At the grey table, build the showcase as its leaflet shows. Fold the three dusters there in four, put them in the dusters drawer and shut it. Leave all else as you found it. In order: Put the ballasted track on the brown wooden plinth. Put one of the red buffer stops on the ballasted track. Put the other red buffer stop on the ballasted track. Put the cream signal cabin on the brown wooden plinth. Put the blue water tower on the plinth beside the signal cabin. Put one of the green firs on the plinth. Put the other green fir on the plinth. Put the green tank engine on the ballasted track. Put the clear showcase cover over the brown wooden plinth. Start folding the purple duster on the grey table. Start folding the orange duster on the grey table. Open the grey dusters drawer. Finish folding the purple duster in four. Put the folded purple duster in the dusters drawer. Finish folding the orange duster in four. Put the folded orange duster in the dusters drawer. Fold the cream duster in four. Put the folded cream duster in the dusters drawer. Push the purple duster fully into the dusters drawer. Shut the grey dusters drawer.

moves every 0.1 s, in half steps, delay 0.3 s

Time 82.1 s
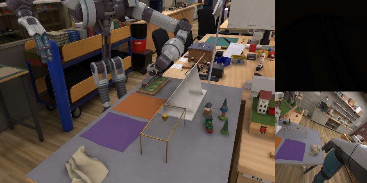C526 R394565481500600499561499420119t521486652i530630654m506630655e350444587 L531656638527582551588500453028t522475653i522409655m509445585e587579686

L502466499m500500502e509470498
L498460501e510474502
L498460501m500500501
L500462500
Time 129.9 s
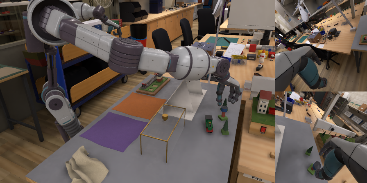C526 R613638496500600500592500540056t522520653i533596655m509596654e489558440 L447598712500600500410500455035t521480653i521404655m509446593e310536724

R500508498
R500516498t500501500i500499500m501499500
R500522498
R500526498
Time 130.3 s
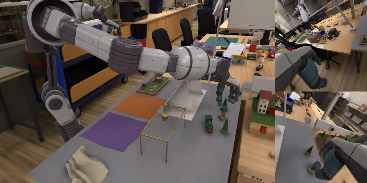C526 R613639496500600500592500540056t522520653i533596655m509596654e489558440 L447598712500600500410500455035t521480653i521404655m509446593e310536724

R500528498t500504500i500497500m500498500
R500530498t500501500i500498500
R500530500t500502500
R500524498
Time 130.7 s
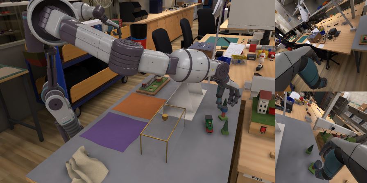C526 R613644496500600500592500540054t522521653i533595655m509595654e489560441 L447598712500600500410500455035t521480653i521404655m509446593e310536724

R500518500e506500504
R500512500
hold
Rt499500500
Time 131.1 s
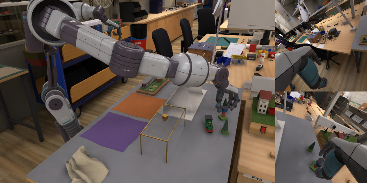C526 R613650496500600500592500540050t522523653i533594655m509594654e490562442 L447598712500600500410500455035t521480653i521404655m509446593e310536724

hold
hold
hold
hold
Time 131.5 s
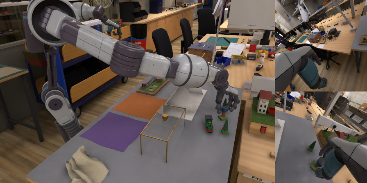C526 R613650496500600500592500540050t521523653i533594655m509594654e490561443 L447598712500600500410500455035t521480653i521404655m509446593e310536724

R500498500
hold
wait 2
Rt500502500i500498500m500498500
Rt500505500i500495500m500495500
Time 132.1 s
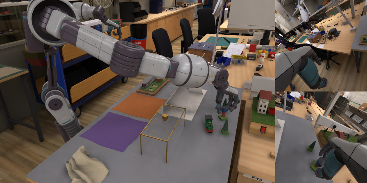C526 R613650496500600500592500540048t521524653i533593655m509592654e490561443 L447598712500600500410500455035t521480653i521404655m509446593e310536724

Rt500501500i500499500m500499500
Rt500505499i500498499m500498499
Rt500501500i500498500m500499500
Ri500499500m500499500
Rt500503500i500498500m500498500
Rt500501500m500499500
Rt500502500
Rt500505500i500497500m500498500
Rt500502500i500498500
Rt500504500i500495500m500494500
